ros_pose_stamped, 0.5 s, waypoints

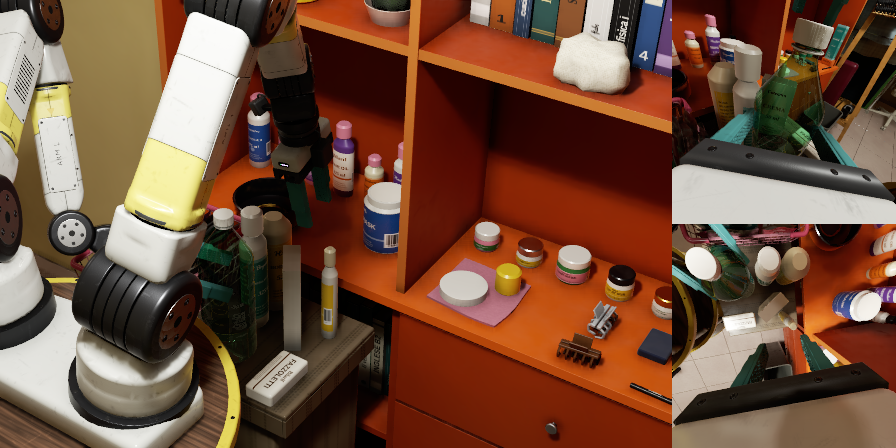R 547 -98 958, 18 -6 -98, 98 11 17, 55. L 463 27 819, 57 -73 -37, -79 -61 0, 91. Camera -690 -947 1954, 69 45 -57, 55 -83 1
right_pose: {position: {x: 0.5469, y: -0.0979, z: 0.9580}, orientation: {x: 0.666, y: 0.740, z: 0.038, w: 0.085}}
right_gripper: {position: 0.0552}
left_pose: {position: {x: 0.4632, y: 0.0269, z: 0.8186}, orientation: {x: 0.745, y: -0.363, z: 0.502, w: 0.247}}
left_gripper: {position: 0.0908}

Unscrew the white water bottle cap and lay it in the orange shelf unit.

right_pose: {position: {x: 0.4636, y: 0.0272, z: 1.0008}, orientation: {x: 0.792, y: 0.610, z: -0.002, w: -0.002}}
left_pose: {position: {x: 0.4642, y: 0.0268, z: 0.8170}, orientation: {x: 0.745, y: -0.363, z: 0.502, w: 0.247}}
left_gripper: {position: 0.0807}
